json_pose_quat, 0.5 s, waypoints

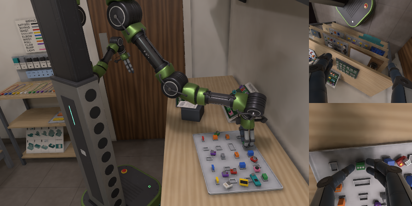R 246 -728 28, -3 -3 -100, -76 -65 4, 25, tips 0 -22 145, 12 20 147, -12 20 147. L 441 189 187, 0 -48 -88, 68 64 -35, 126, tips 0 75 145, 12 -74 147, -12 -74 147. Base. Camera -617 -991 679, 66 61 -44, 64 -76 -10
{"right": {"position": [0.246, -0.728, 0.028], "rotation": [0.020, 0.909, -0.417, -0.008], "gripper": 0.025, "thumb": [0.000, -0.022, 0.145], "index": [0.012, 0.020, 0.147], "middle": [-0.012, 0.020, 0.147]}, "left": {"position": [0.441, 0.189, 0.187], "rotation": [0.088, 0.353, 0.902, -0.231], "gripper": 0.126, "thumb": [0.000, 0.075, 0.145], "index": [0.012, -0.074, 0.147], "middle": [-0.012, -0.074, 0.147]}, "base": [0.000, 0.000, 0.000]}

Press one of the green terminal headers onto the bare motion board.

{"right": {"gripper": 0.000, "thumb": [0.000, -0.012, 0.143], "index": [0.012, 0.010, 0.144], "middle": [-0.012, 0.010, 0.145]}}
